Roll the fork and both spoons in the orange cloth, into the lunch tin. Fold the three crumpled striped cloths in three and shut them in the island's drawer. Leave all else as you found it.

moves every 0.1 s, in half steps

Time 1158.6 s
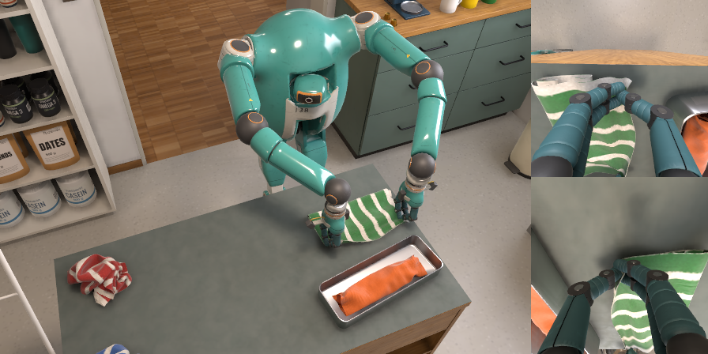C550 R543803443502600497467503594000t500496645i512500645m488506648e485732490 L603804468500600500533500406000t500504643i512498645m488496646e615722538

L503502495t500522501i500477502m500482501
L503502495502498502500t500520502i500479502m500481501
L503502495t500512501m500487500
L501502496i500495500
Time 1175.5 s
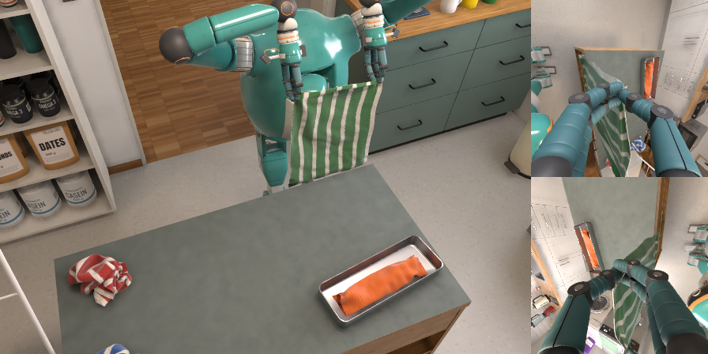C550 R516716508516587454471549582000t500497645i512500645m488505648e436679514 L578719532517587454529451418000t500506645i512497646m488495646e634668594

R512502467504500501500 L512502467502500502500
R512502467504500501500 L512504469504500501500
R510504469502500502500 L510504469504500501500
R509506472502500502500e505502495 L509504472502500502500
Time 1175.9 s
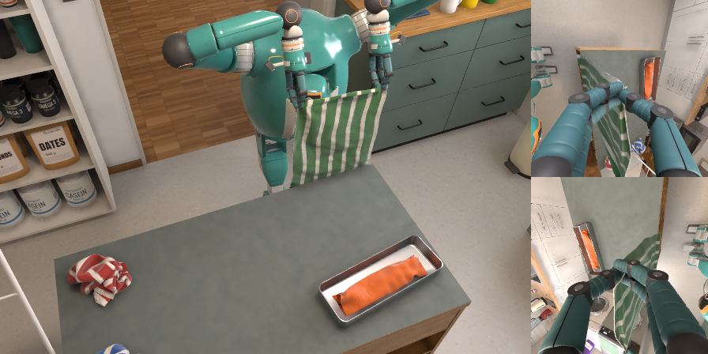C550 R518717501515589457470546584000t500497645i512500645m488506648e438681511 L580720525515589457530455416000t500506645i512497646m488495646e634670590

R509508474504500501500 L509506474502500502500e496502489
R509508474 L509508474504500501500
R508508476502500500500 L508508476
R506514476504500501500 L508514478502500502500
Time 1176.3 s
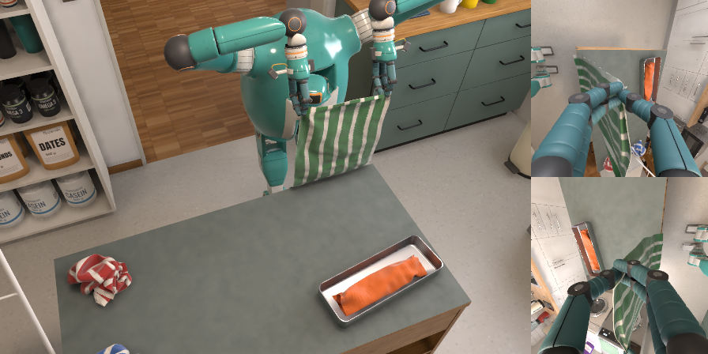C550 R520719496514590459470543585000t500497645i512500645m488506648e439682510 L582722519515590459530457415000t500506645i512497646m488495646e634671587

R508516478 L508516480502500502500
R508518480502500502500 L508518480502500502500
R506520480 L506520480502500502500
R504522481502500500500 L506522480504500499500
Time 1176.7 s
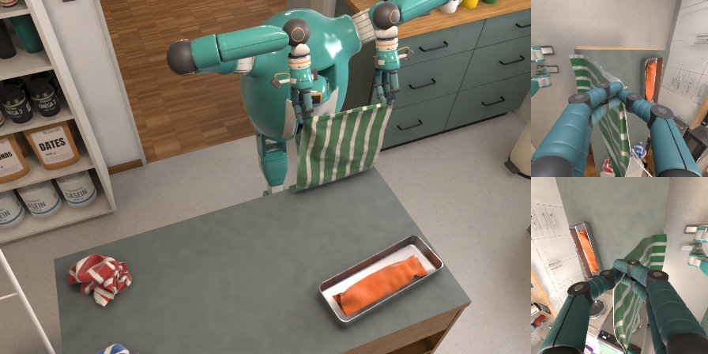C550 R522723491513591461469541586000t500497645i512500645m488506648e441685507 L583726515514591461531459414000t500506645i512497646m488495646e634673584

R505522483504500501500 L506522480504500499500
R507522482 L507524482502500502500
R506524480502500502500 L507524482502500502500
R506524480 L507524482502500502500
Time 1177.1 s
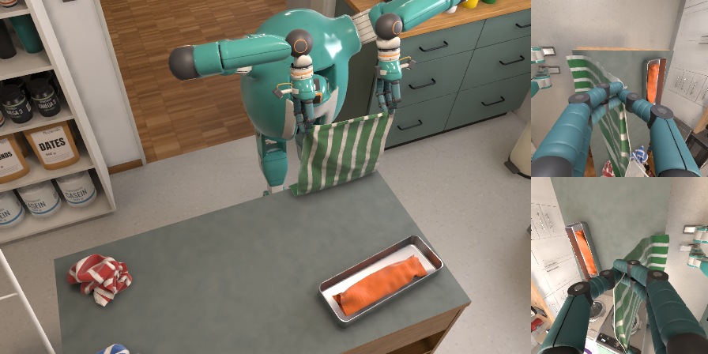C550 R523728487512592464469538587000t500497645i512500645m488506648e442687505 L585731511513592464531462413000t500506645i512497646m488495646e634675580

R506522480504500499500 L506522480502500502500
R506520480 L508520480502500502500
R506520480502500502500 L506520480502500502500
R506522480502500502500 L506520480502500502500
